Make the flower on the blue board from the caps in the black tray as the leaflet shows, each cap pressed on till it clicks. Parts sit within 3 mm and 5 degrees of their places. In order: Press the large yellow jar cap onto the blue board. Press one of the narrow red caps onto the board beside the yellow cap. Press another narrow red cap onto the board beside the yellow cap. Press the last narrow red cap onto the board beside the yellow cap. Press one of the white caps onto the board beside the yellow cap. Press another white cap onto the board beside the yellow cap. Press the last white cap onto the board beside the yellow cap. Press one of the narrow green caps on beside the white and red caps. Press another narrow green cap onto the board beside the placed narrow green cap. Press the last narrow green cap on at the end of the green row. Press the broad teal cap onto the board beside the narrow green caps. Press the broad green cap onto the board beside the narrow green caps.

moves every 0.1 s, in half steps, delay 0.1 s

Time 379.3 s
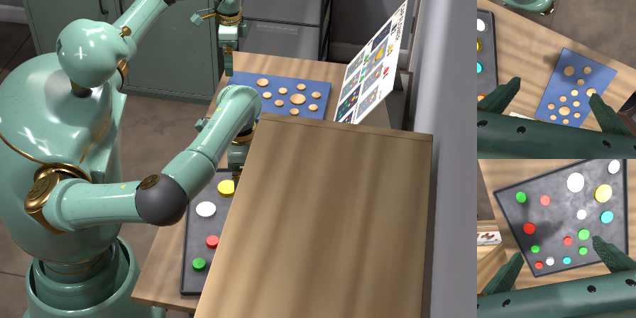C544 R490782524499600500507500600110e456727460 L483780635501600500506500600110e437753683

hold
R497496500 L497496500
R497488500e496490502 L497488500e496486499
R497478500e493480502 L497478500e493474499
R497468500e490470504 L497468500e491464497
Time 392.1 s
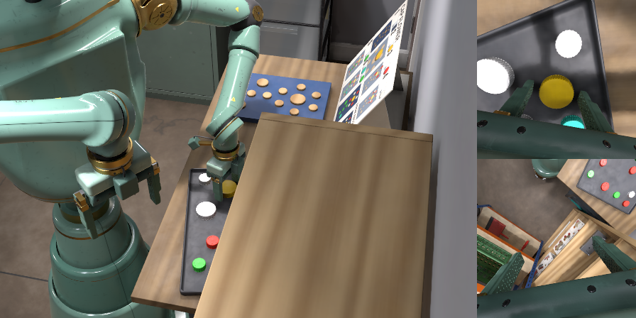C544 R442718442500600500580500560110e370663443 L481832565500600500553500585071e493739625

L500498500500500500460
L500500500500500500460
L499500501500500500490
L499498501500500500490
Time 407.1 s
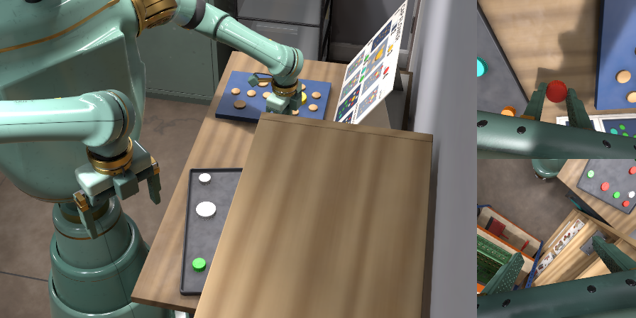C544 R442718442500600500580500560110e370663443 L519814607499600500554501584032e458745643

L549500594e513490504
L550500592e520492500
L550500592
L550500592
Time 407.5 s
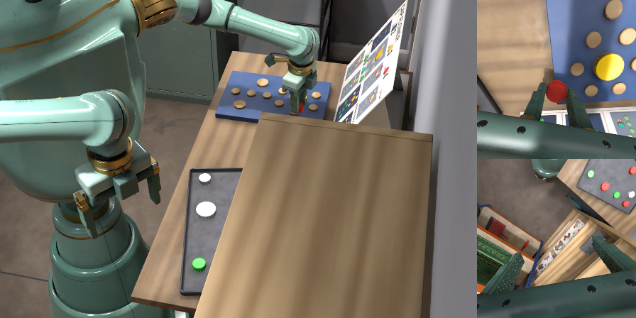C544 R442718442500600500580500560110e370663443 L531814628499600499554501584032e461743644

L547502589
L544504584
L537508571
L530512556
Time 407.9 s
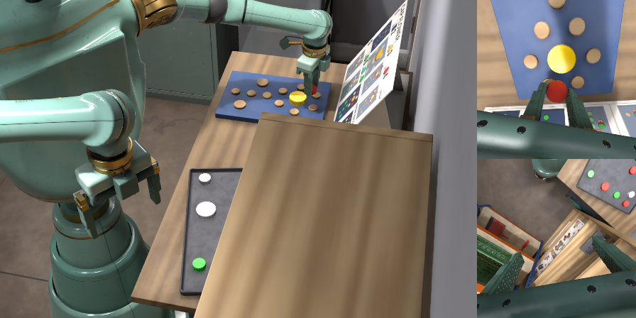C544 R442718442500600500580500560110e370663443 L541815648499600499554501584032e470741642

L521516536
L512516520
L504512507
L500504500501500499500
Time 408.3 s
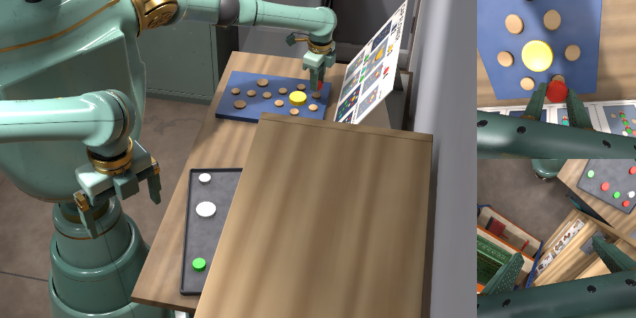C544 R442718442500600500580500560110e370663443 L545818655499600500553501584032e478740637

L499500499
hold
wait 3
L501498499
hold
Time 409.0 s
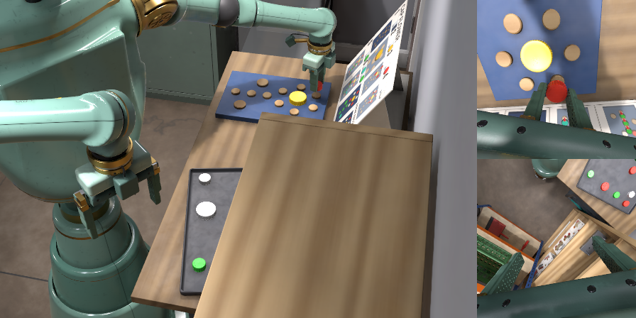C544 R442718442500600500580500560110e370663443 L545818655500600500554500584032e478741637

hold
hold
L499510501
L499520501
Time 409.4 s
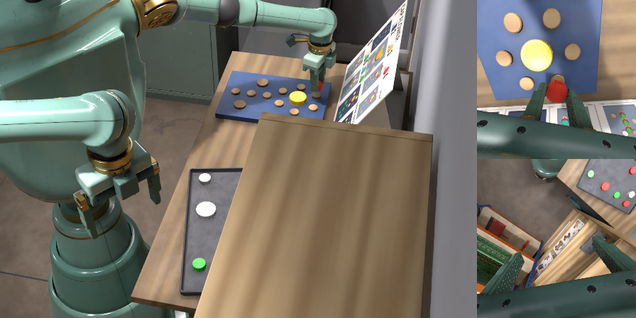C544 R442718442500600500580500560110e370663443 L545819654500600500554500584032e478741637

L499524501
L499524501
L499522501
L500520500
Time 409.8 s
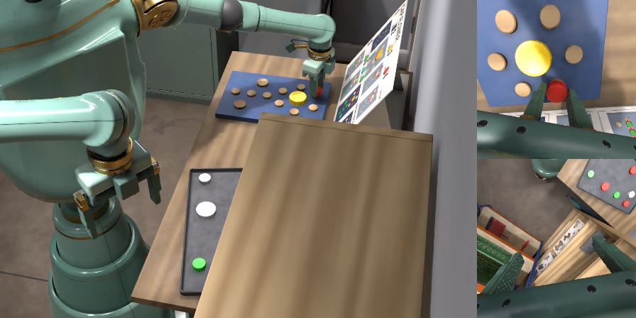C544 R442718442500600500580500560110e370663443 L545824655500600500554500584032e480742634

L499518499
L499516499
L499514499
L499516499
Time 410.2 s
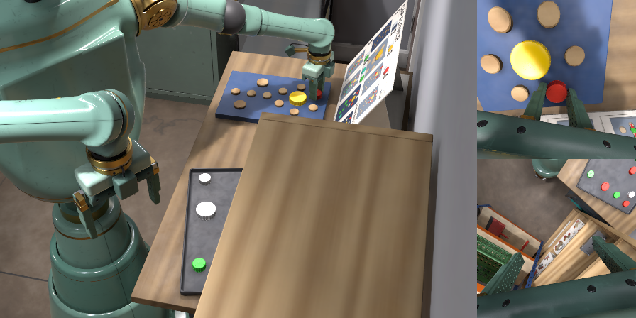C544 R442718442500600500580500560110e370663443 L545827655500600500554500584032e482743632

hold
hold
L499506499
L499496499
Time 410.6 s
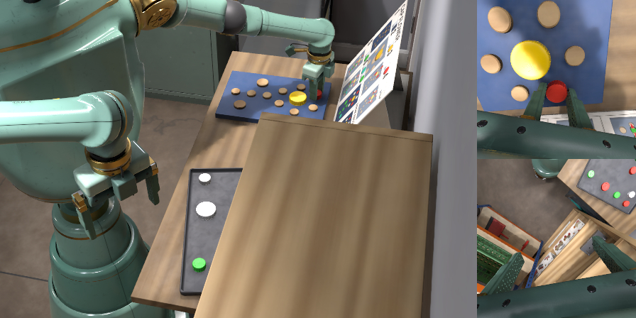C544 R442718442500600501580500560110e370663443 L545827655500600500553500585032e483743631

L499494499
hold
hold
hold
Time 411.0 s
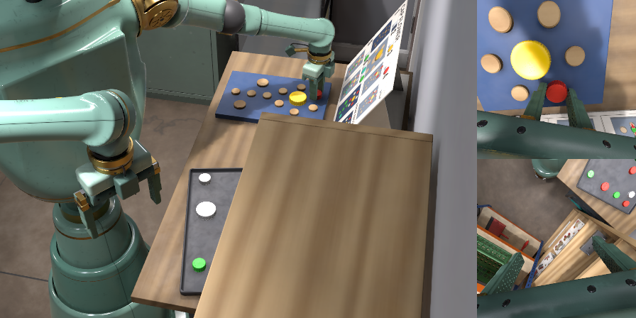C544 R442718442500600500580500560110e370663443 L545826655500600500554500584032e482743633

hold
L500498500
L500498497500500500515
L500498497500500500508
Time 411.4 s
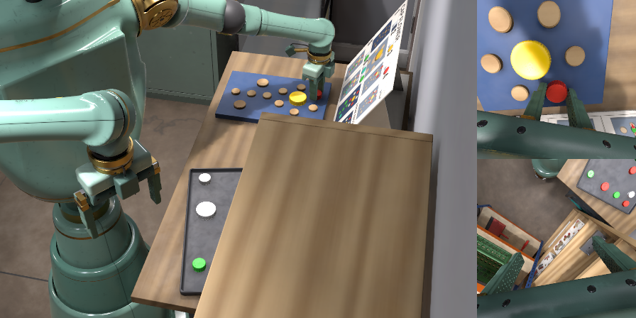C544 R443718442500600500580500560110e370663443 L545827655500600500554500584032e482743632

hold
L499500501
L499496501
L499480501
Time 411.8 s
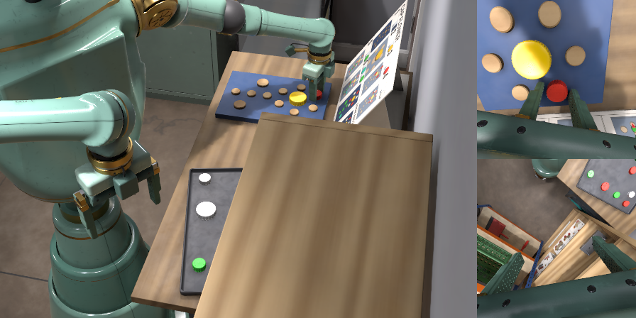C544 R442718442500600500580500560110e370663443 L545826654500600500554500584040e482743632

L498462496
L494452480500502500500
L488450458500502500511
L479464430499502501500
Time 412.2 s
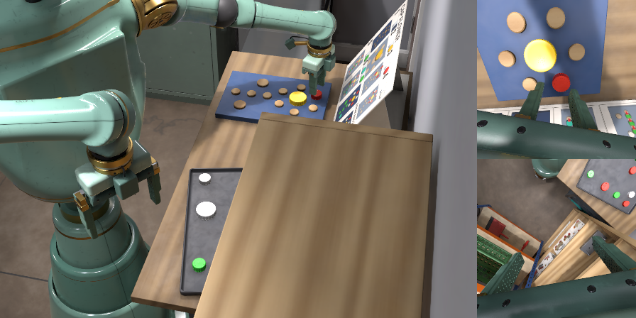C544 R442718442500600500580500560110e370663443 L544818651500600500554500584045e477741637

L475480407499504501500
L474494397499504501500
L471498395499504501500
L471500395499504501500
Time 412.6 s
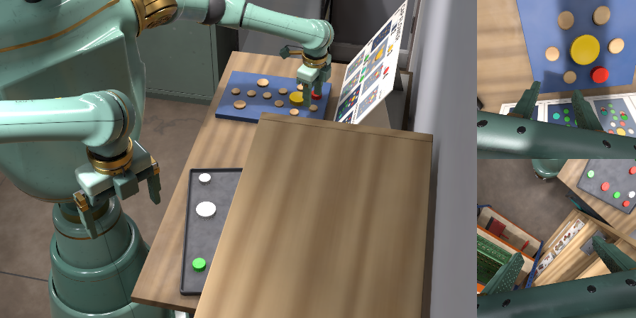C544 R442718442500600500580500560110e370663443 L539814631500600501556499583051e469742641

L472500396497506500500e496516490
L472500396497506500500
L472500396499504501500
L474500395499504501500
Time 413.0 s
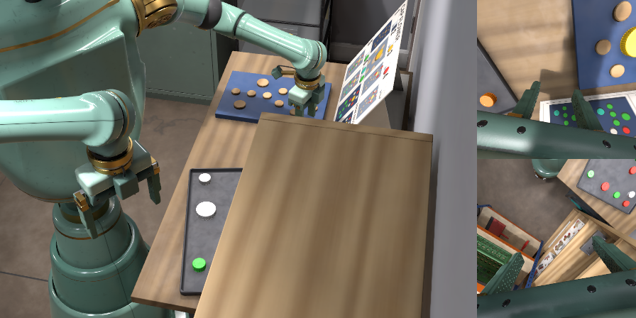C544 R442718442500600500580500560110e370663443 L533814608501600501559499580051e468744640

L472500393499506501500
L472500396499506501500e526518470
L472500396499506501500e529522464
L472500393e532522458
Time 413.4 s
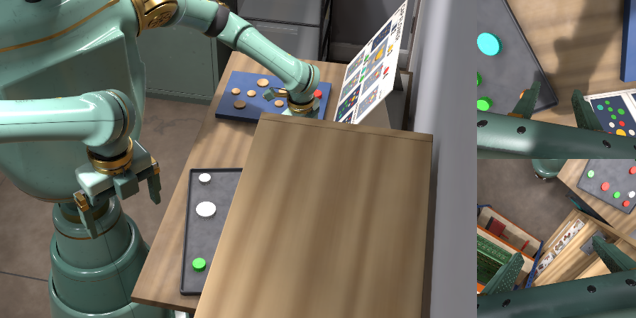C544 R442718442500600500580500560110e370663443 L527814585500600501562499578051e473747635

L472498396499504501500e531524453
L474498397499506501500
L472498396497506500500
L472498396497506500500
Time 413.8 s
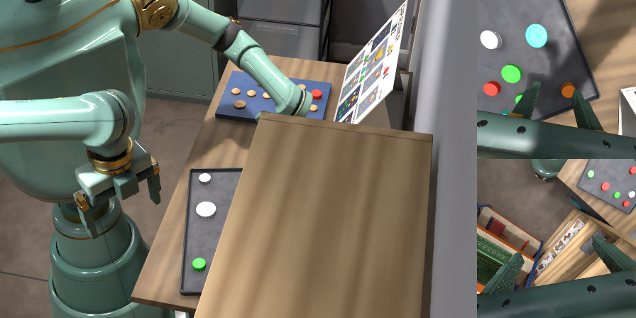C544 R442718442500600500580500560110e370663443 L521814562500600501565499576051e481752625

L472500396e515536423
L474502400499504501500e507538418
L475506407500506500500
L478516424
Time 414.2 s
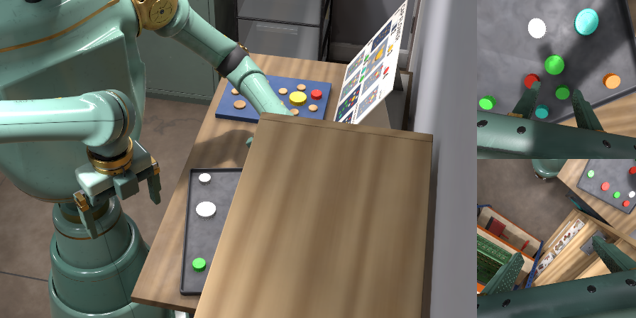C544 R442718442500600500580500560110e370663443 L515815540500600500568500574051e484760608

L485522444497504500500
L491524469497504500500
L495524487500504500500
L498514496
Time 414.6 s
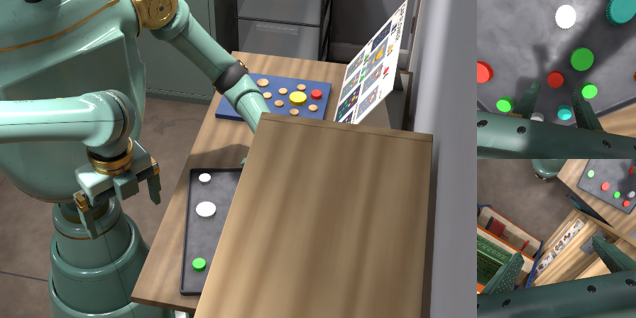C544 R442718442500600500580500560110e370663443 L512820530500600500570500571051e483764596

hold
hold
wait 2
L499498501
L497498503
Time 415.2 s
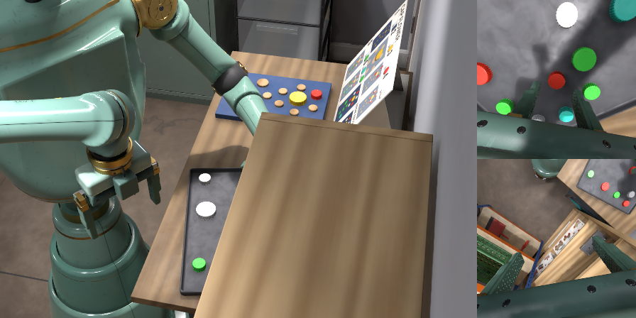C544 R442718442500600500580500560110e370663443 L512821529500600500571500571051e483764595

hold
hold
hold
L500514500
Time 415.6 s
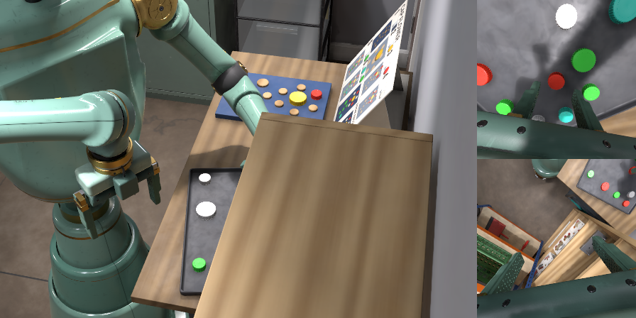C544 R442718442500600500580500560110e370663443 L512821530500600500570500571051e483764596

L499528501
L497534500
L497532500
L499528501
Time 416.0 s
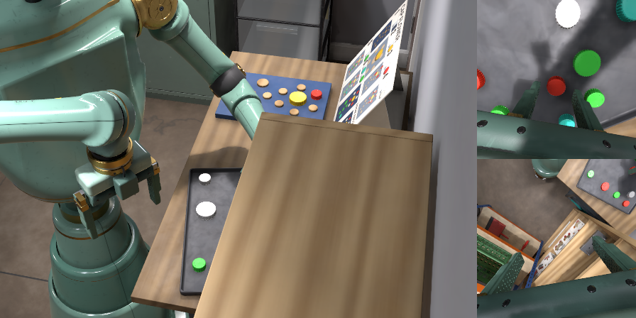C544 R442718442500600500580500560110e370663443 L512827530500600500571500571051e482765595

L499522501
L500512500
L500502500499500499500
hold
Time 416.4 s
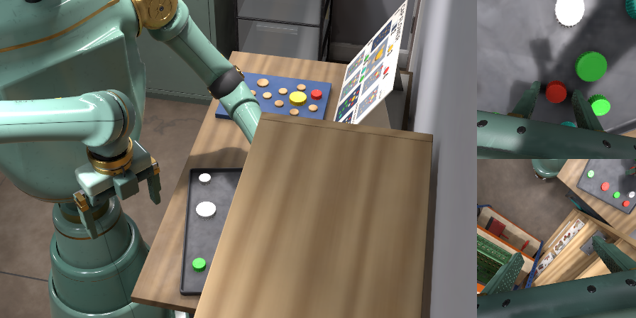C544 R442718442500600500580500560110e370663443 L512831530500600500570500571051e481766594

L500498500500500500460
L500500500500500500460
L500500500500500500461
hold
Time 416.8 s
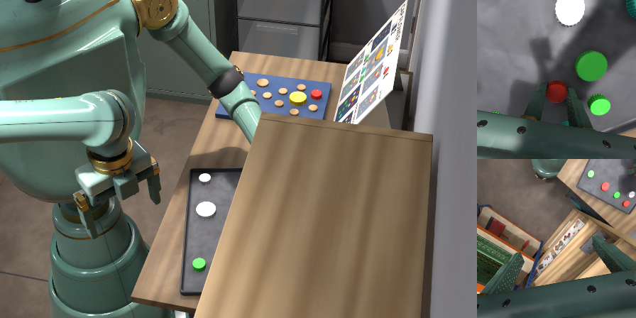C544 R442718442500600500580500560110e370663443 L512831530500600500571500571031e480766594

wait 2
L500480500
L500460503
L502446513
L503440525500502500500
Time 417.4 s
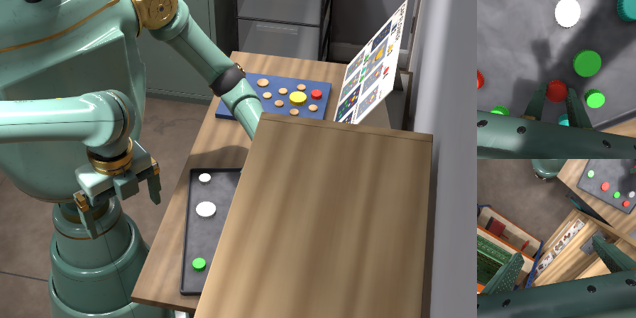C544 R442718442500600500580500560110e370663443 L512825530500600500571500571031e481765596

L507446554501504501500e511478552
L512460580501504501500
L515478594501504501500
L514492599501504501500
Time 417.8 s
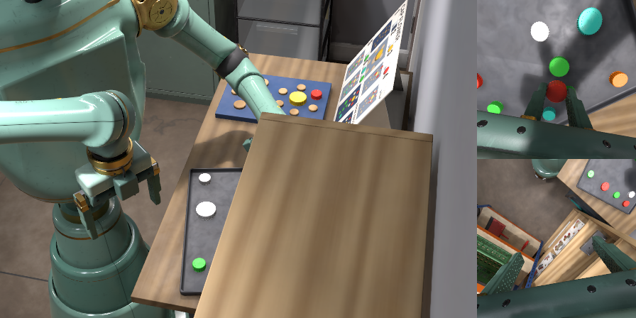C544 R442718442500600501580500560110e370663443 L514815543501600500572500569031e484760607

L515498600500504500500e481462581
L515498600500506500500e473464574
L514500602500506500500e470464569
L514500599501504499500e467466560
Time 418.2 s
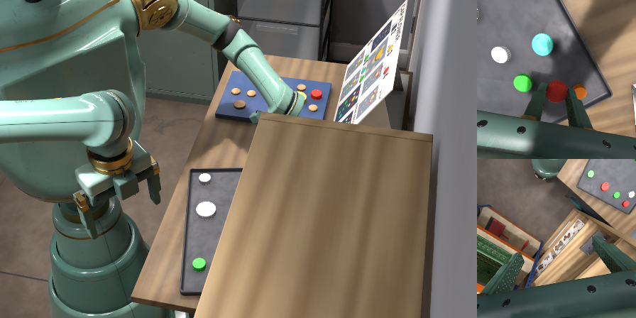C544 R442718442500600501580500560110e370663443 L517814565500600499575501566031e480751625

L515500600501504499500e463470553
L514500602503504500500e460474548
L512500600503504500500e460478539
L514500599501506499500e460480533
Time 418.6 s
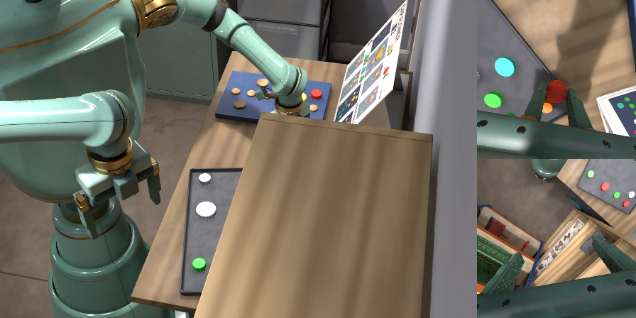C544 R442718442500600501580500560110e370663443 L520814587500600500578500563031e472745638

L515502600500506500500e461482529
L514500599500504500500e465486522
L514500599501504499500e468488519
L514500599501504499500e475490515
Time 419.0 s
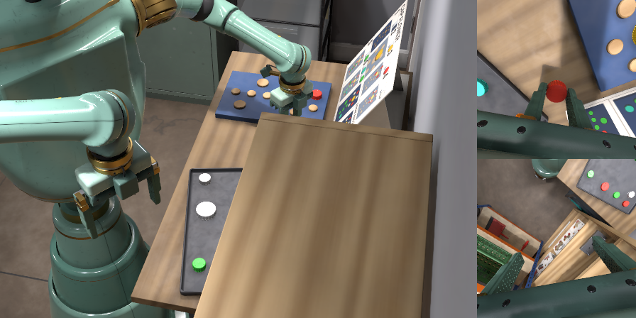C544 R442718442500600500580500560110e370663443 L523814609500600499580501560031e463741645

L512502594503504500500
L512504589501506499500
L510508576
L507512559501504499500
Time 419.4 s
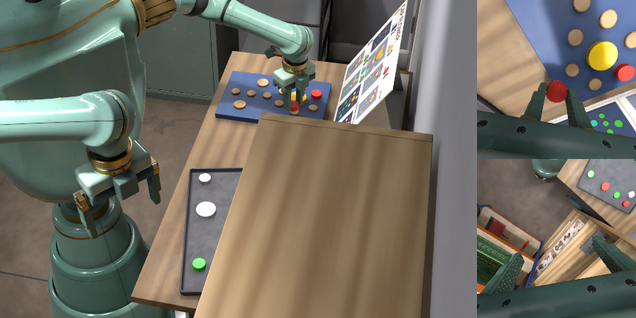C544 R442718442500600500580500560110e370663443 L526815630500600499583501556031e459738647

L504516537503504500500
L502516518501504501500
L502510507
hold
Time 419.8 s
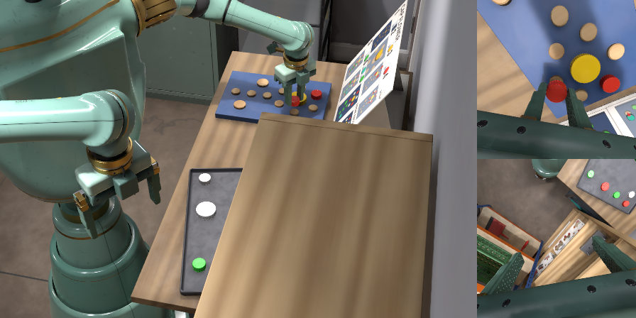C544 R442718442500600500580500560110e370663443 L527818637499600500584501554031e459739647

hold
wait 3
L500500497
hold
hold
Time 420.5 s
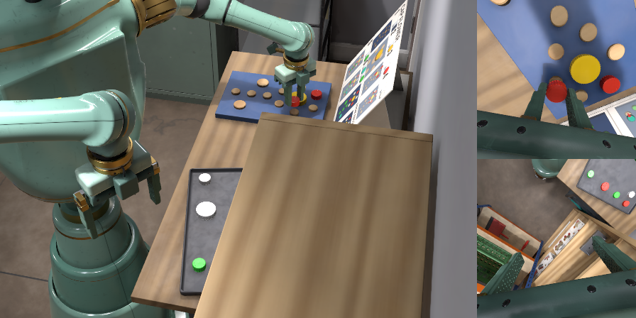C544 R442718442500600500580500560110e370663443 L527818637499600500584501554031e459739647

hold
L501510499
L501520496
L500524497
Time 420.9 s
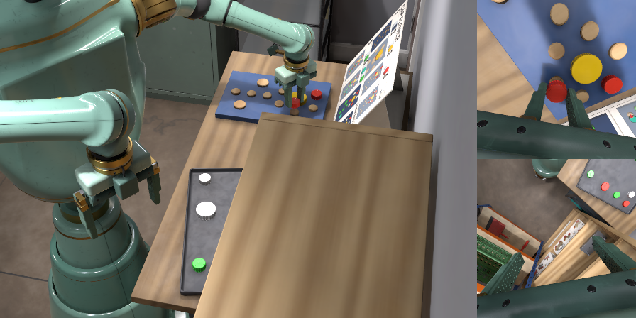C544 R442718442500600500580500560110e370663443 L528820637499600500584501554031e460740646

L499524499
L500522500
L500520500
L500518500
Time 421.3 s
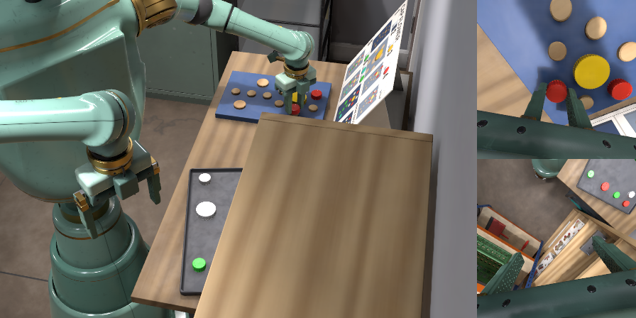C544 R442718442500600500580500560110e370663443 L528825636499600500584501554031e461743644

L499516499
L499512499
L499516499499500499500
hold
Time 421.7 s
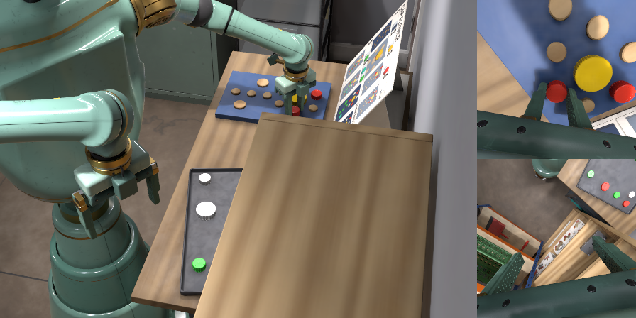C544 R442718442500600500580500560110e370663443 L528827636500600501584500554031e461744643

hold
L499506499
L499496499500500500500
L499494499
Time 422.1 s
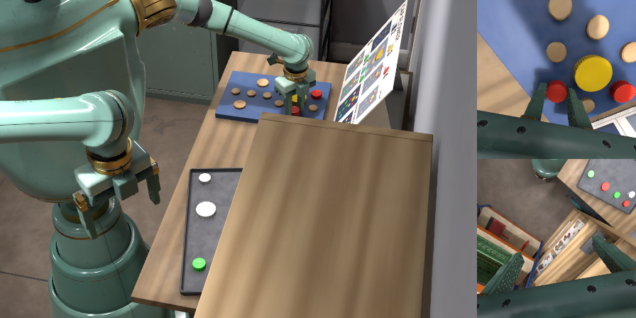C544 R442718442500600500580500560110e370663443 L528827636500600500584500554031e461744643

hold
hold
L500496500
L500498500500500500514
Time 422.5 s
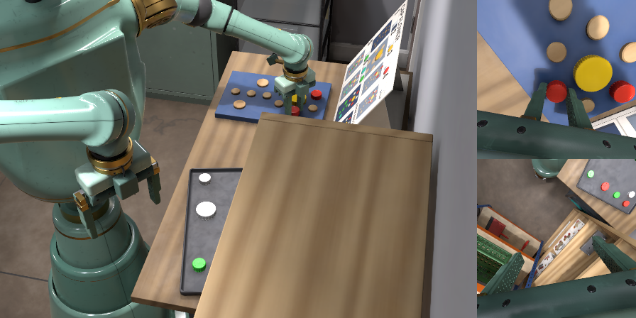C544 R442718442500600500580500560110e370663443 L527827636500600500584500554031e460744643

L500498500500500500509
hold
hold
L500498500
L500482500
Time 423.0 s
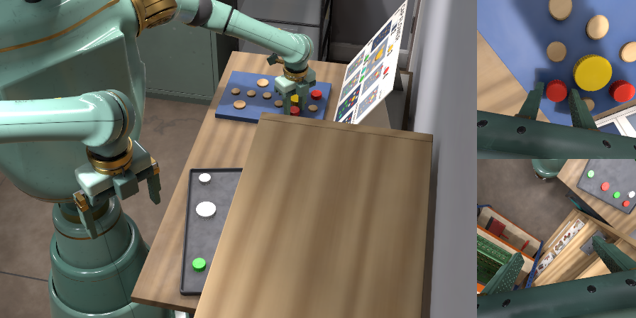C544 R442718442500600500580500560110e370663443 L528826636500600500584500554040e460744643

L500462497e492486512
L498450479
L500450456500498500511
L503464428
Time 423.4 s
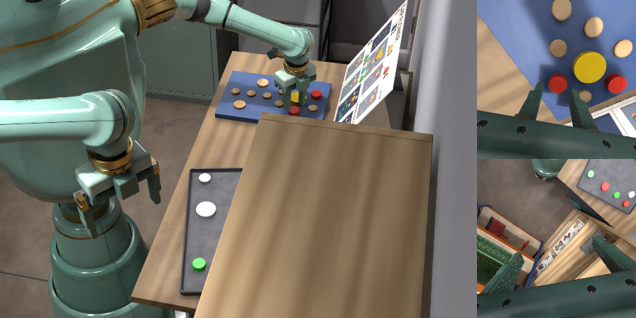C544 R442718442500600500580500560110e370663443 L528819634501600500584499554040e459741646

L501482404
L502492394
L503496392499498501500
L500498392e546514472
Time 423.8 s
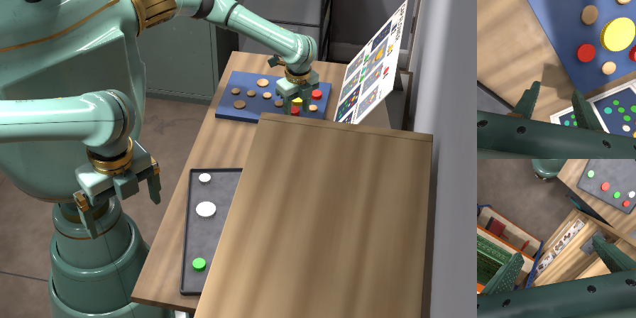C544 R442718442500600500580500560110e370663443 L528814615501600501584499554051e464739645

L500500392499498501500e549516466
L503500392e551516461
L503498392e553516456
L500498392499498501500e551518449
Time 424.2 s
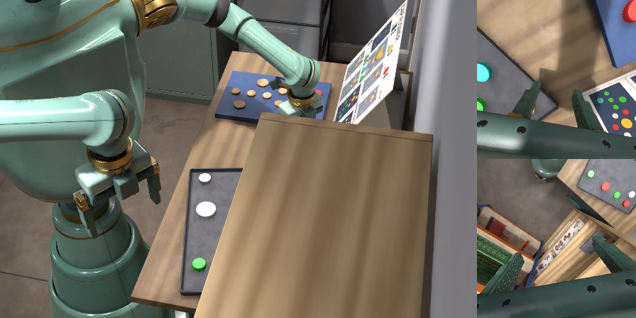C544 R442718442500600500580500560110e370663443 L528814591500600501583499556051e475743638

L500498392e547524442
L502498391e541528434
L502500391497498500500e535532426
L502498391e528536419
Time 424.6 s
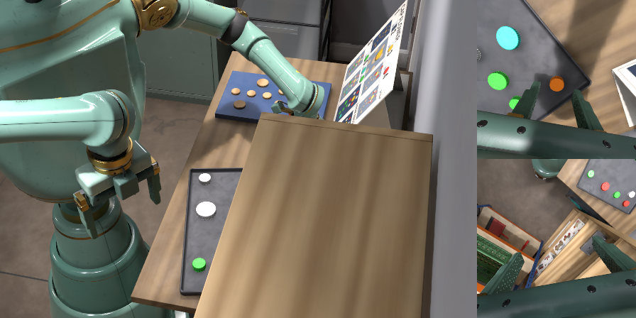C544 R442718442500600500580500560110e370663443 L529814567500600501582499557051e486748624

L500498392e522536413
L500498392e516532408
L500498392499498499500
L500498392
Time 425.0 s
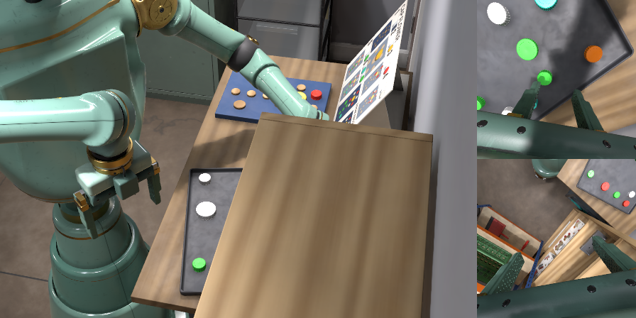C544 R442718442500600500580500560110e370663443 L529814543500600500582500558051e491755605

L502498394
L500498392500498500500
L499500394
L500502398499498499500
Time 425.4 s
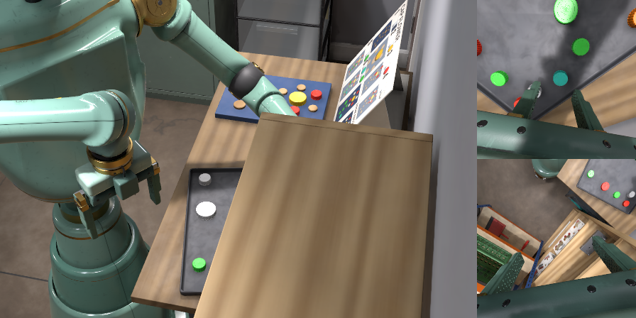C544 R442718442500600500580500560110e370663443 L530814519500600501580500559051e493758582

L502506405
L500514422
L500522442499498499500
L499526466
